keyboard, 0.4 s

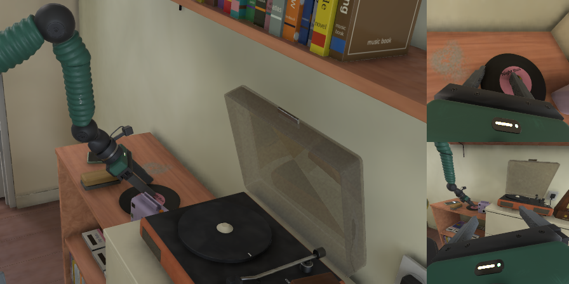R -339 607 654, 68 7 73, 70 -33 -63, 110. L -124 806 1279, 68 72 13, 18 0 -98, 67. Base. Camera 1626, 4 45 89, 100 -9 0

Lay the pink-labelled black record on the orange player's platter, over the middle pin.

L> a1 r2 x3
